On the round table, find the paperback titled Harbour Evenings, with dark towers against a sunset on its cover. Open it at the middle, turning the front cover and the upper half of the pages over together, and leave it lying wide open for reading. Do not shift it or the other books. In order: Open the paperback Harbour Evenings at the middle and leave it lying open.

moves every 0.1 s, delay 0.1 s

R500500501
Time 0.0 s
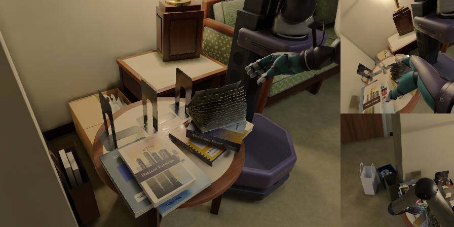C538 R568596423418556490500518598096t515488623i521606624m504606625r487607622l472604602e619491447

hold
R499500500498501501500
R497500498496503503500
R495500496493505505500
R493501495490507507500
R491502494487510508500
R488502493484512510500
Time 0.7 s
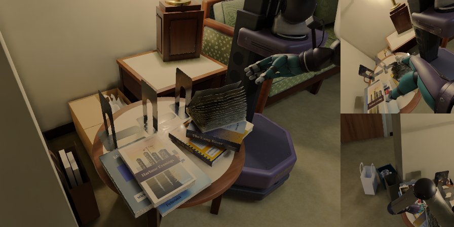C538 R566596422414550491505527596096t515488623i521606624m504606625r487607622l472604602e619492445

R486502491481514513500
R484503489479516515500
R483503488476518517500
R482503487473519519500
R481503487471520520500
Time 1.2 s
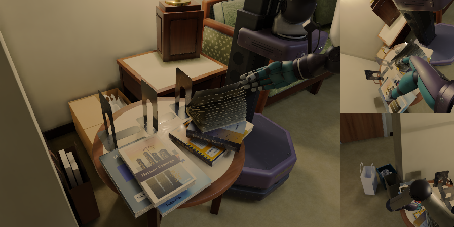C538 R559596417404529500517557580096t515488623i521606624m504606625r487607622l472604602e620497439

R480504485469521521500
R478504484467522523500
R477504483465522524500
R477504482463522525500
R477504480461521525500
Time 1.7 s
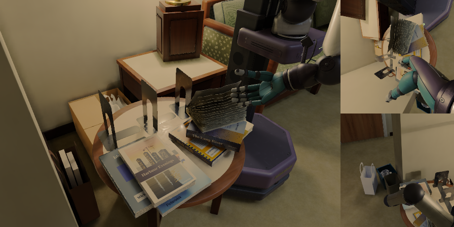C538 R550597411403502526512592537096t515488623i521606624m504606625r487607622l472604602e623504432

R477504478460521525500
R476503476459520524500
R476503474458518524500
R477502471458517523500e508521486
R478501469458515522500e507521486
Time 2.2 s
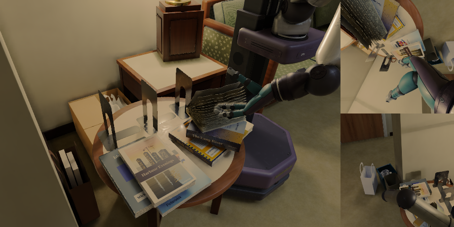C538 R540599402418495557478595478096t515488623i521606624m504606625r487607622l472604602e627514425

R479500467458514521500e507521487
R481499466459512519500e509522488
R483498464460510518500e509522489
R484496464461508516500
R486495464463506514500
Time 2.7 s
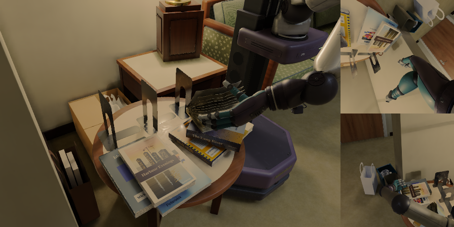C538 R532599387430513571446556437096t515488623i521606624m504606625r487607622l472604602e630523419

R488495465465504512500
R491494466468503511500
R493494468471502509500e506516494
R495494471474501508500e505514495
R496494474477500506500
